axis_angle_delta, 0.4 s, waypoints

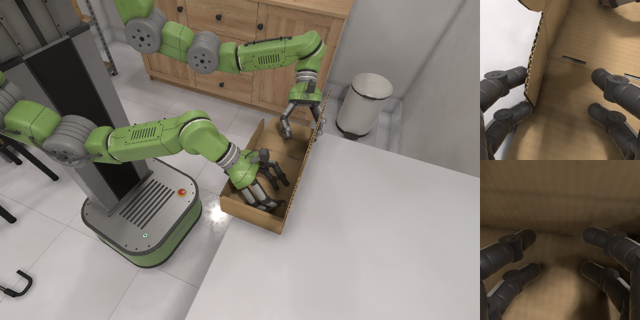R 629 30 810, 75 20 -63, 26 -97 0, 39, tips 18 -28 146, 18 28 146, -18 28 147, -18 -27 147. L 602 236 816, 33 -69 -64, -90 -43 0, 54, tips 18 35 147, 18 -35 147, -18 -35 147, -18 36 147. Base. Camera 716 -317 1383, -30 53 -79, 86 52 2

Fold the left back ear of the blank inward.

right position: 0.1 -0.1 -2.1; rotation: -0.15 0.98 0.13 1.0; gripper: 4.0; thumb: 0.0 -0.1 0.0; index: 0.0 0.0 0.0; middle: 0.0 -0.1 0.1; ring: 0.0 -0.2 0.1
left position: -4.3 -3.0 -0.1; rotation: 0.00 0.05 -1.00 5.0; gripper: 5.4; thumb: 0.0 0.0 0.0; index: 0.0 0.0 0.0; middle: 0.0 0.0 0.0; ring: 0.0 0.1 0.0
base: 0.0 0.0 0.0
